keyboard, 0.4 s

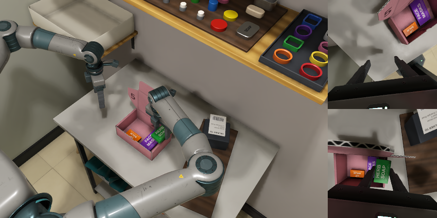R 50 1027 679, 9 99 8, 74 -1 -67, 52. L -242 995 836, -2 100 -4, 38 -3 -93, 90. Base. Camera 1142, 4 78 62, 100 -6 0

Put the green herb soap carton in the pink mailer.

R> a20 f52 w16 q2 x2 L> a1 w1
